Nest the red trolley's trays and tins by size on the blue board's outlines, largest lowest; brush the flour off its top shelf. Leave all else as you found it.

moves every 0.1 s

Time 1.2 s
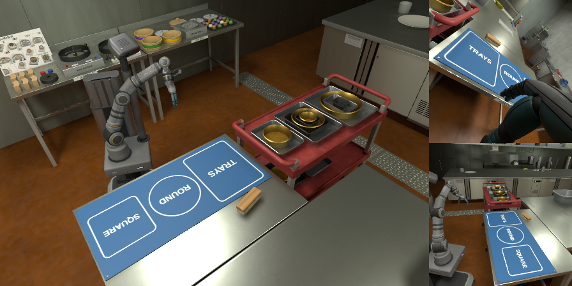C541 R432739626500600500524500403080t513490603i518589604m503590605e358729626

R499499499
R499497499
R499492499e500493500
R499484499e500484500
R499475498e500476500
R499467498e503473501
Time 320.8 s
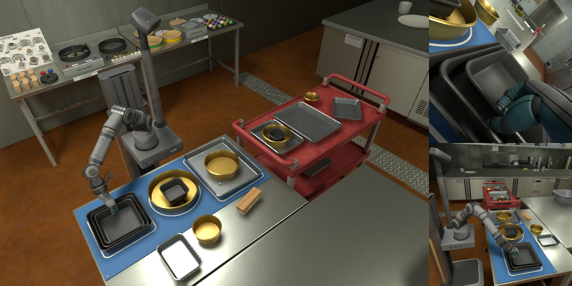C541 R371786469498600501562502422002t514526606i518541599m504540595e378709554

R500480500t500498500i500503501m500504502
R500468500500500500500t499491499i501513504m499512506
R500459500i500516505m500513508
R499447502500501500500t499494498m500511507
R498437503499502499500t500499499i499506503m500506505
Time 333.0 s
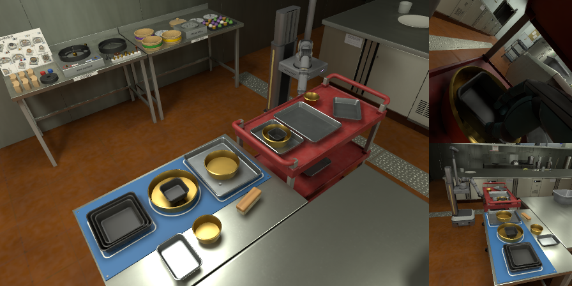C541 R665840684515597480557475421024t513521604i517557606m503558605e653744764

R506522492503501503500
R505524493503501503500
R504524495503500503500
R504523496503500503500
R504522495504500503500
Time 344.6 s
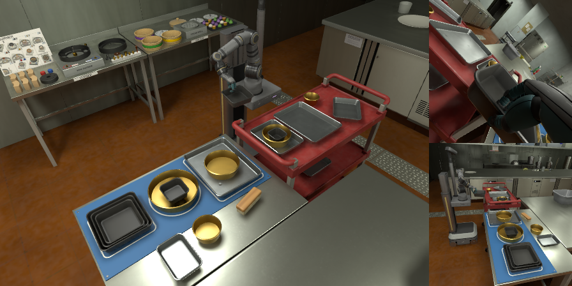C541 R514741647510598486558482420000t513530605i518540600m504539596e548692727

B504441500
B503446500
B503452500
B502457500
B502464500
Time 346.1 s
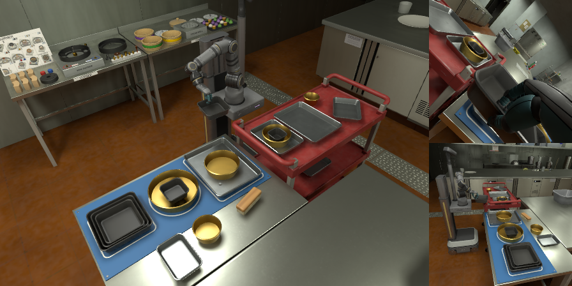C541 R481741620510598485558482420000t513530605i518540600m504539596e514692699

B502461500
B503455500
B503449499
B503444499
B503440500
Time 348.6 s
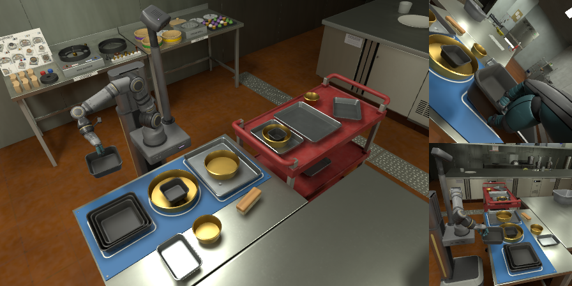C541 R353741518510598486557482420000t513530605i518540600m504539596e387692597

B502465500
B502472500
B501478500
B501485500
B500492500
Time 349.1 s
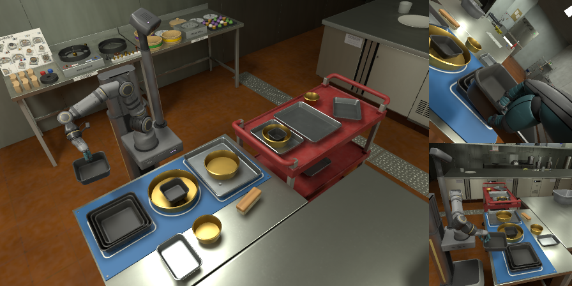C541 R342741509510598486557482420000t513530605i518540600m504539596e377692589

hold
hold
hold
hold
R501500498
R506504493
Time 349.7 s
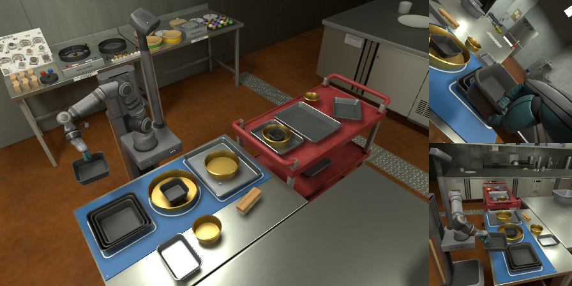C541 R342741509510598485557482420000t513530605i518540600m504539596e376692589

R512510485500499500500
R521519473501498501500
R528526463501497501500
R534531456501496501500
R537534453500496501500
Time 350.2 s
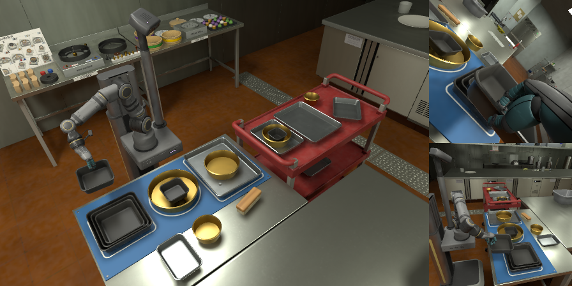C541 R349748500510599487559484421000t513530605i518540600m504539596e375693584

R538535452500496502500
R539535451500496502500
R538535451501497502500
R537534453501497501500
R532530459501497501500
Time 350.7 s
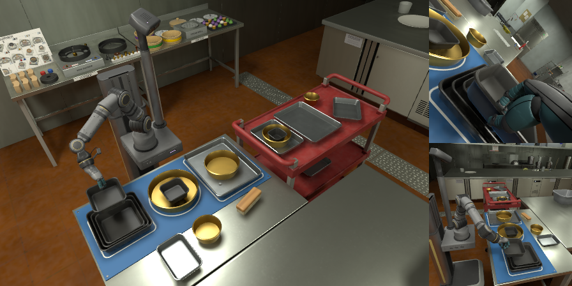C541 R360760483508599489563486424000t513530605i518540600m504539596e374697571

R526524467
R517515478
hold
R504502495
hold
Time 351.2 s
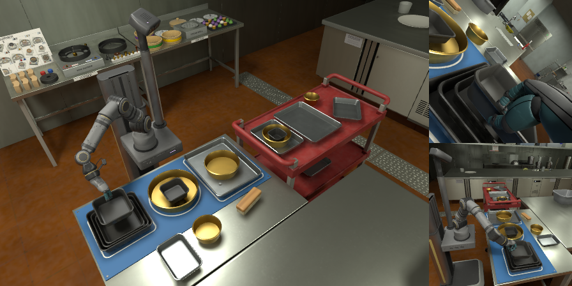C541 R368768473508599490565487425000t513530605i518540600m504539596e374701564

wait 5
R500498500
hold
hold
R500499500
hold
hold
R506500493
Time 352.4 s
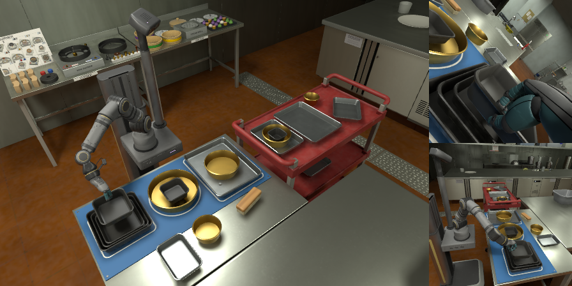C541 R368767473508599490565487425000t513530605i518540600m504539596e374701564

R511500486500499500500
R516500480
R517501478
R514500483
hold
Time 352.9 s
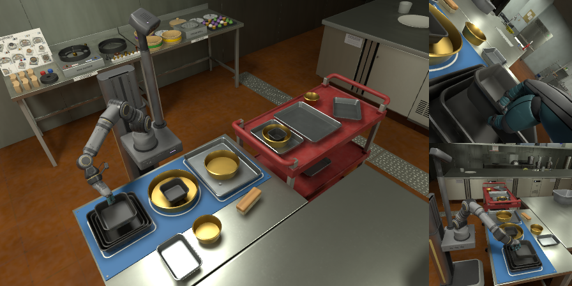C541 R373768466508599490566487426000t513530605i518540600m504539596e375704560

hold
hold
hold
hold
R500509499
R499518498499499499500
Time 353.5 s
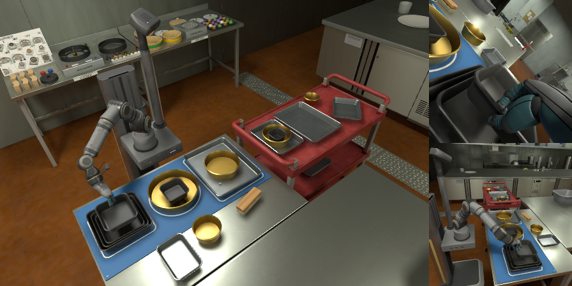C541 R374768465508599490566487426000t513530605i518540600m504539596e375704559

R500527498
R500530498
R500531499
R500530500500500501500
R501525500503500503500
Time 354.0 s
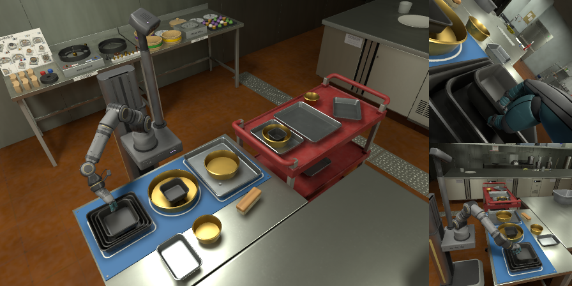C541 R374779465509599489566486426000t513530605i518540600m504539596e374707556

R501520499506500506500
R502515498509500508500
R502511498509500509500
R501507498507501507500
R501505499
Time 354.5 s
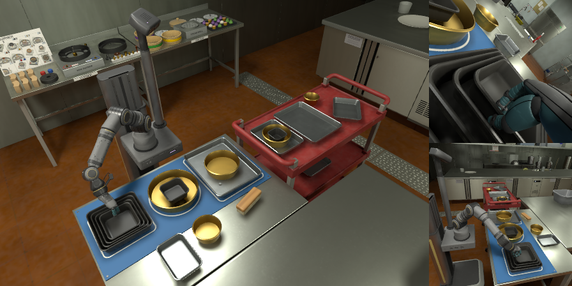C541 R374784465501600498567498426000t514531605i518540600m504540596e376710552

Rt501523491i499490494
R500503500502500502500
hold
hold
hold
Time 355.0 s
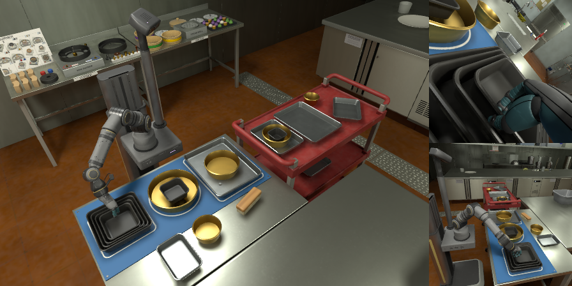C541 R374785464499600499566500425000t514530605i517541600m504540596e376710552

hold
Rt500512496i500495497m501495497
Rt499500500i500499500m500499500
R500501500t500499500i500501500m500501500
R500498500t500499500i500501500m500502500
R500490501t500499499i500502500m500503500
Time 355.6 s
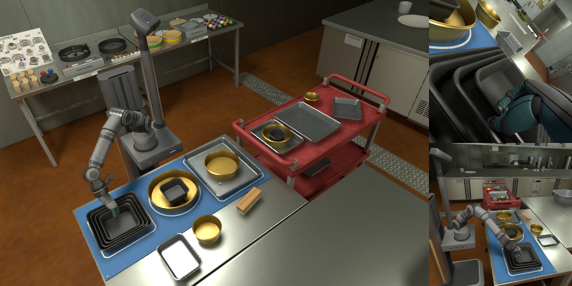C541 R374785464498600500566501425001t514528605i516543600m503541596e377710552

R500480501t500498499i500502500m500503500
R500469501t500491499i500511503m499509505
R500461500500501500500t499491499i501513504m500511507
R499449501500502499500t499493499i501512504m500510507
R498439503500504499500t499497500i501506503m501507505
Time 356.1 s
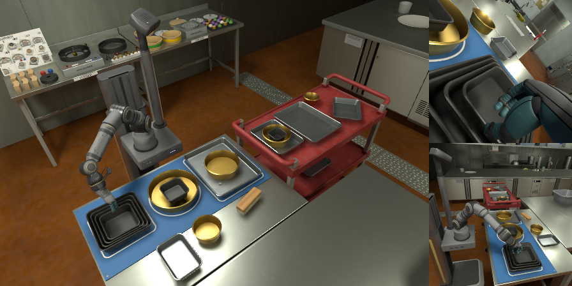C541 R373772465498600500566501425023t513519604i517556604m503553603e377707554

R497431504500506499500t499501500m500505502
R497429505500507499500m500503502
R497435505499507499500t500503500m500502501
R497447504499506499500
R498465503
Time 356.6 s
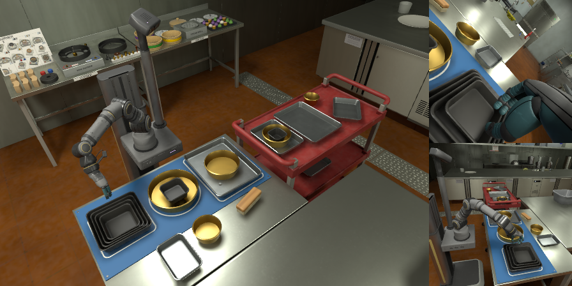C541 R372749467500600499559500420024t513521604i518557605m503557605e378703560

hold
hold
hold
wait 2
B500501500
B498508500
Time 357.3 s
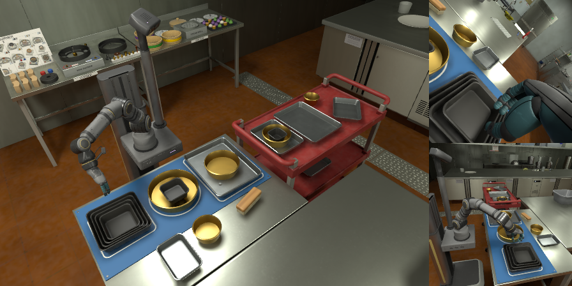C541 R372746467500600499558499419023t513521604i518557605m503557605e379702561

B494521500
B490537500
R502498503500500500500 B486550500
B484558500
B483561500
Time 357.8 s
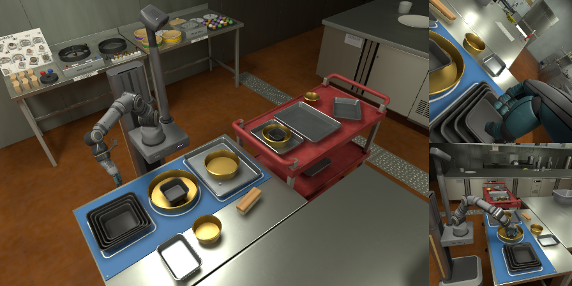C541 R382746479500600500559500419023t513521604i518557605m503557605e390702576

B485558500
B487550500
B490537499
B494521499
hold
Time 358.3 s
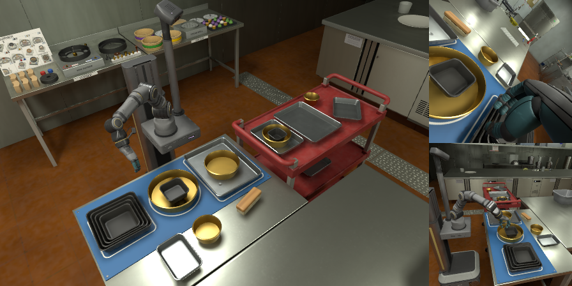C541 R399745500500600499558499419023t513521604i518557605m503557605e405702593

hold
hold
hold
R501499500
hold
hold
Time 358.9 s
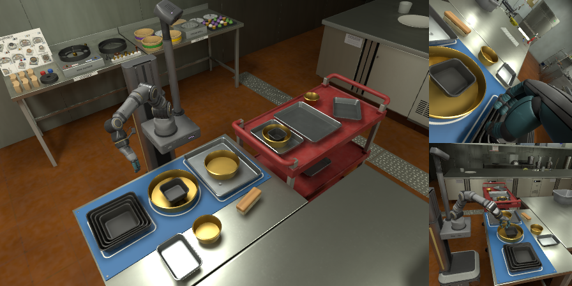C541 R398746499500600500558500419023t513521604i518557605m503557605e405702593

R508507502
R517514505
R531526509499500499500
R541534513498501499500
R549541515
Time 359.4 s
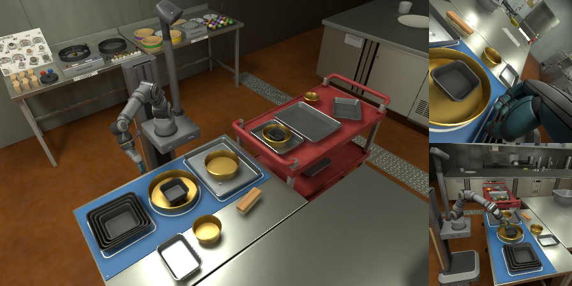C541 R404750500501600499558499419023t513521604i518557605m503557605e407700596

R553544517498501499500
R554545517499501499500
R552545517499501499500
R546539515499501499500
R537532512
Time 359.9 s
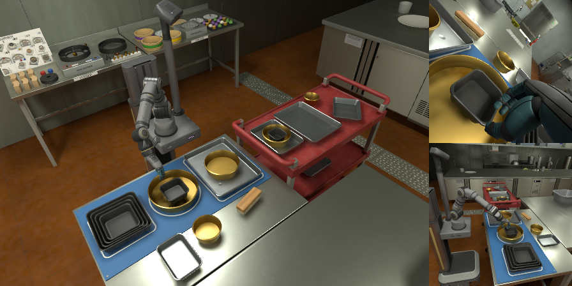C541 R425768506502600497557496418023t513521604i518557605m503557605e412697601

R524520508
R513511505
hold
hold
hold
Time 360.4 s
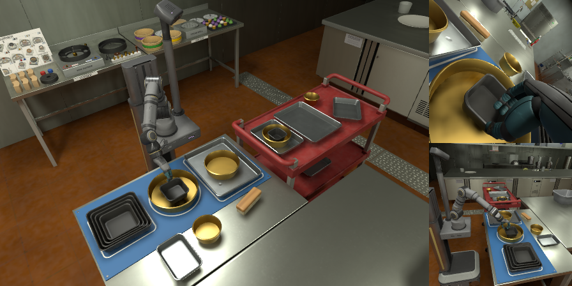C541 R431773508502600496557496418023t513521604i518557605m503557605e413697602

hold
R501507497499500500500
R502515496499499499500
R502522496
R501525497
R502524497
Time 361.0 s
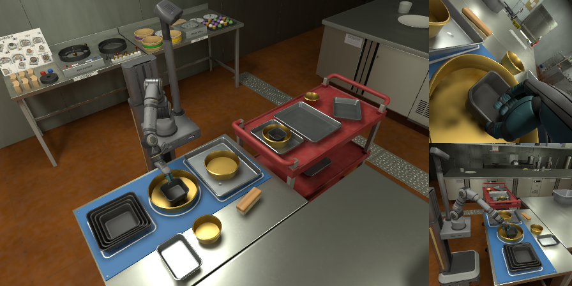C541 R431778507503600496557494418023t513521604i518557605m503557605e413698599

R502522496
R503520495
R503518495
R502513497
hold
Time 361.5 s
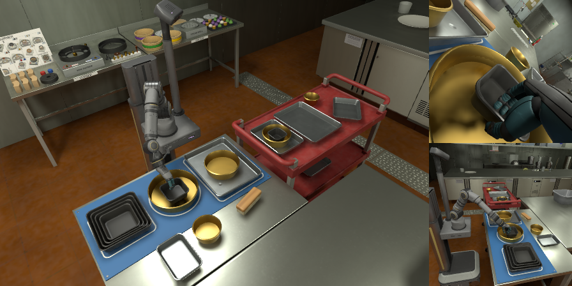C541 R432786506503600495557494418023t513521604i518557605m503557605e413701595

R501503499
hold
hold
hold
Rt500505500i500494500m500494500
Rt501515499i500483494m501484492
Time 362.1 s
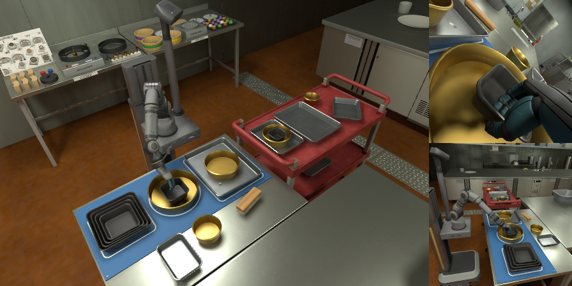C541 R432786505503600495557494418019t513523604i518555606m503555605e412701595

hold
Rt501511499i499484493m501485491
Rt501509499i499486492m500488491
Rt501513498i499486491m500487490
Rt502519495i499487491m500489490
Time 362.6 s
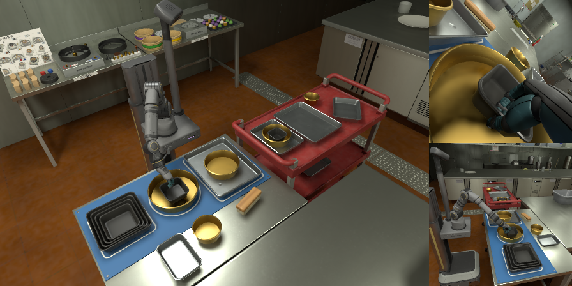C541 R432786505504600495557494418000t513528606i517539599m504539596e412701595

Rt502526491i499490493
Rt502529489m501491493
hold
Rt502530487
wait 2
R499494500
R499486500500501500500
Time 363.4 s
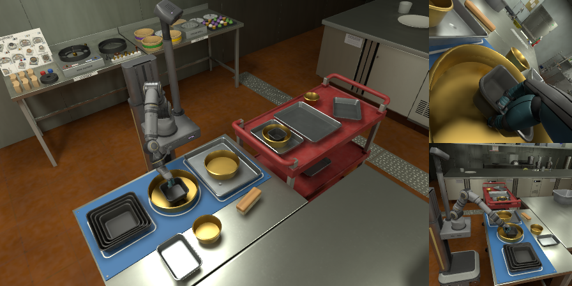C541 R432786505504600495558494418000t513530606i518539599m504540596e412701595

R499475500499501499500
R500467500498500498500
R500460500497500498500
R500457500496500498500
R500460501497500498500
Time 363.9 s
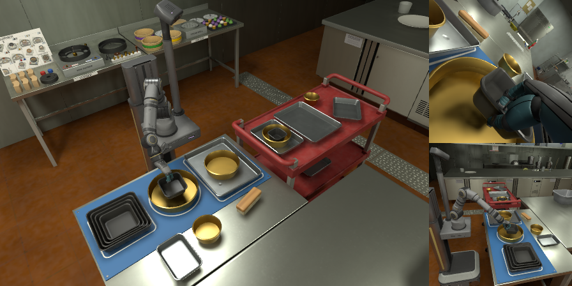C541 R432774505505600492557491418000t513530606i518539599m504539596e412698600

R500467501497500498500
R500478501
hold
hold
hold
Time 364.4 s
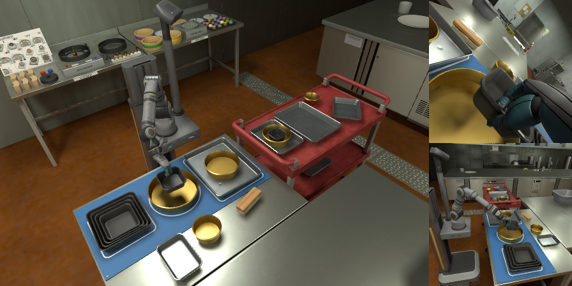C541 R432766506507599490557488419000t513530606i518539599m504539596e412696604

R500499499
hold
B500499500
B502492500
B506478500
B510462500
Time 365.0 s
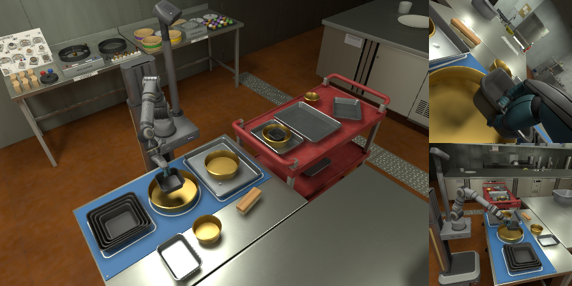C541 R431766504507599489557487419000t513530606i518539599m504539596e410696601

B514449500
B515442500
B516440500
B515444500
B513453500
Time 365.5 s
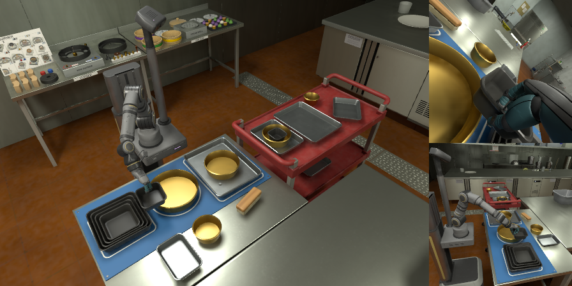C541 R410766479507599490557488419000t513530606i518539599m504539596e392696580

B509467500
B504483500
hold
hold
hold
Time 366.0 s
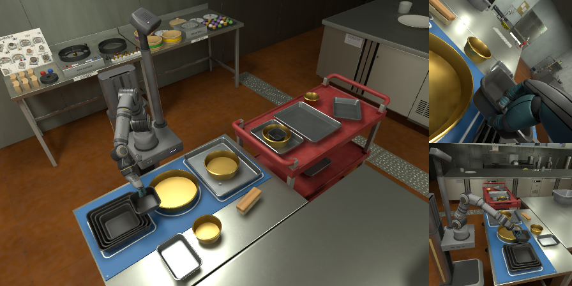C541 R406766475507599490557487419000t513530606i518539599m504539596e386696573

hold
R490500494500499500500
R480501489501497500500
R463502480501496500500
R450503473502494500500
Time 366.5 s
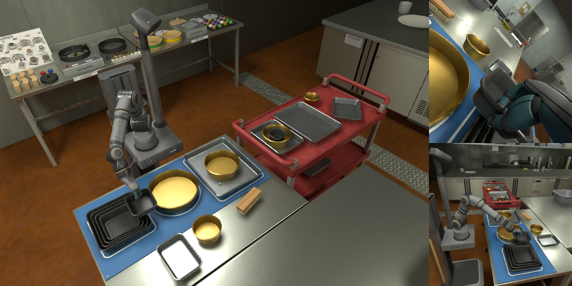C541 R400766472507599491559488420000t513530606i518539599m504539596e385697570

R441504468502493500500
R438504467502492500500
R445504471501493500500
R454503476501494500500
R470502485
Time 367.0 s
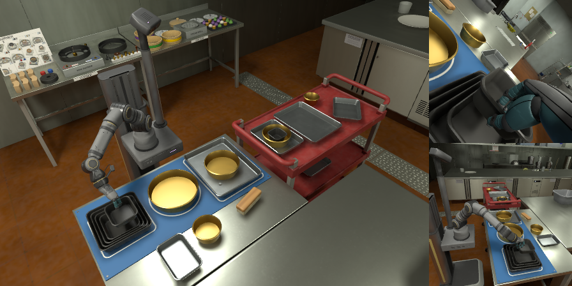C541 R380768461508599494566490425000t513530606i518539599m504539596e378707557

hold
hold
hold
hold
hold
R499505501499503499500
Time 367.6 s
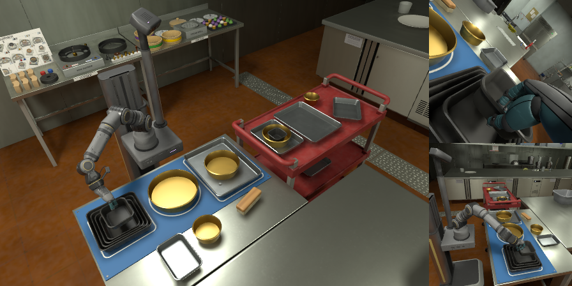C541 R377768460508600494567490426000t513530606i518539599m504539596e376709554

R498512502499505499500
R498521502499505499500
R499527501
R500531500500502500500
R500532500
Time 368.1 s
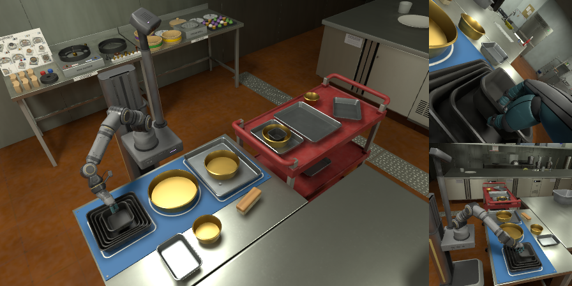C541 R376776461508599493563489423000t513530606i518539599m504539596e375709554

R501528500502501502500
R501523499504500504500
R501517499507500506500
R502512498508500507500
R502508499507500506500
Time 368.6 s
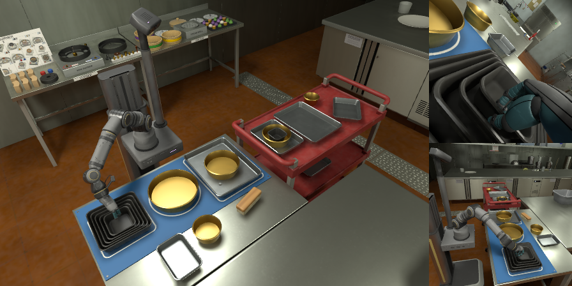C541 R376784461503600499563497422000t514530606i518540599m504540595e376712551

hold
hold
hold
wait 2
R500503500502500501500t500515495i499494497m501495497
R500502500t500499500i500499500m500499500
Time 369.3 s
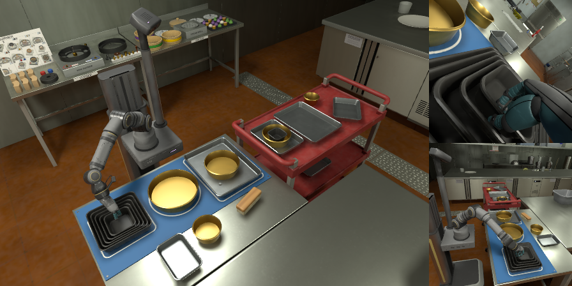C541 R377784461501600501563500422000t514530605i519541599m503540596e377713550

Ri500501500m500501500
R500499500t500499500i500502500m500501500
R500491500t500499500i500502500m500502500
R500481500t500498499i500502500m500503500
R500470500t499490499i501511503m499512505
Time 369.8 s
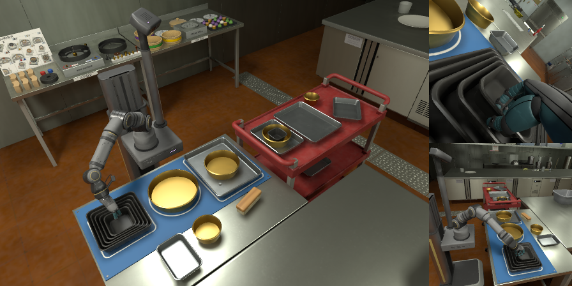C541 R376782461501600503563502422004t514527605i519544600m503543596e378713550

R500461501t499490498i500515504m500515507
R499449503499501500500t499491498i499513504m500512507
R498440505499503500500t499497499m501506504
R497431507498504500500t500501500i499501501m501502502
R497429508499504500500t500503501m500501502
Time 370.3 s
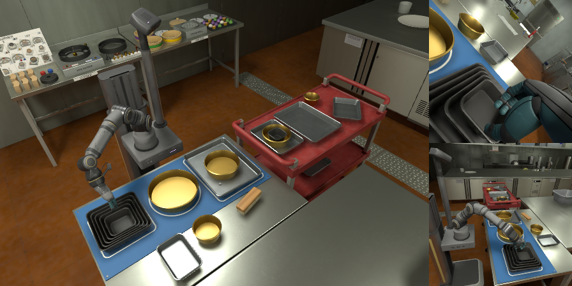C541 R376762462500600501561501421026t513519604i518558605m503557604e379709554

R497435508499504500500
R498447507499503500500m500500501
R499465504i500500501
R500481502
hold
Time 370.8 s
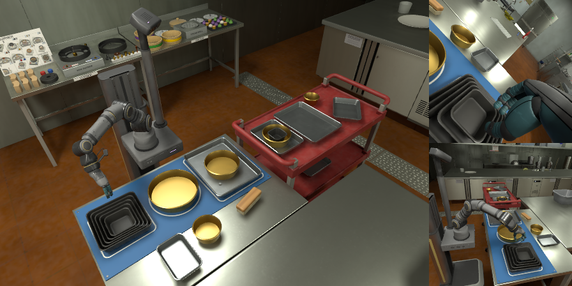C541 R375746464500600500558500419024t513521605i518558606m503557605e379705558

R500498500
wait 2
B500501500
B500506500
B499512500
B499520500
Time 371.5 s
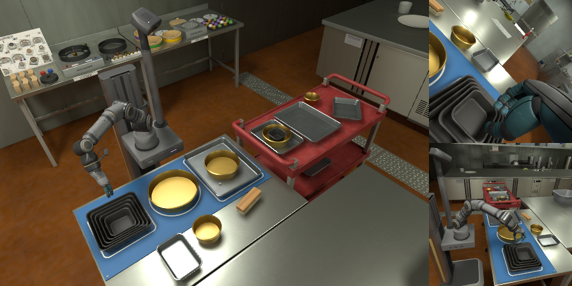C541 R377746465501600500558500419024t513521605i518558606m503557605e381705560

B498526500
B498533500
B498539500
B498545500
B497551501
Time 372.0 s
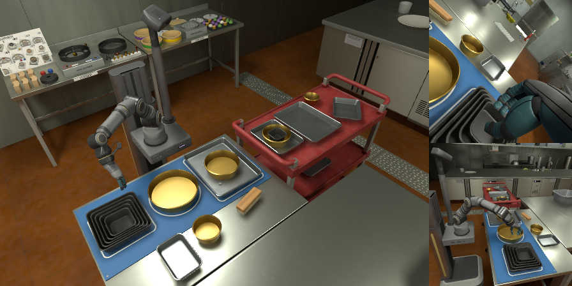C541 R390746475501600500558500419024t513521605i518558606m503557605e394705570

B496556501
B496561500
B497565500
B497570500
B496573501
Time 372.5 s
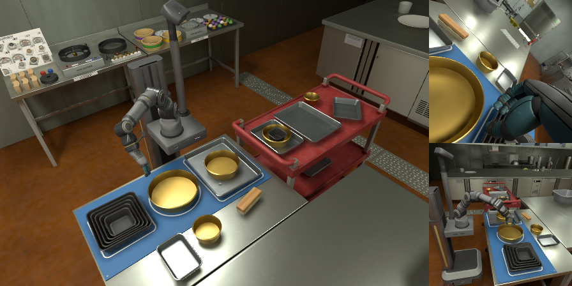C541 R414746494501600500559500419024t513521605i518558606m503557605e418705589

B495576500
B495577501
B496579500
B496580501
B495581500
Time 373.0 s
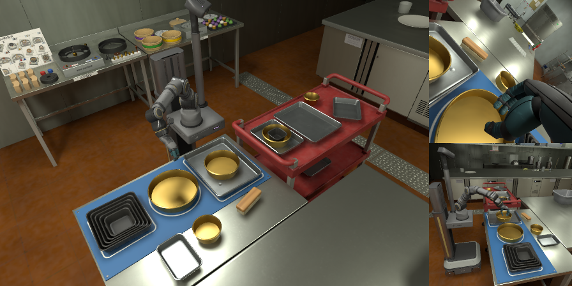C541 R441745516501600500559500419024t513521605i518558606m503557605e448705613

B495581501
B495580500
B496578500
B496576500
B496573501
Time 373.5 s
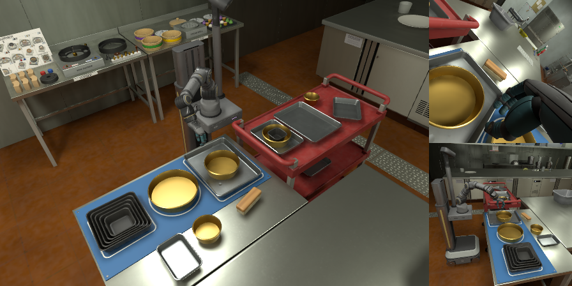C541 R472745541500600500559500419024t513521605i518558606m503557605e479705638

B496570501
B496567500
B496563500
B497558500
B497552501
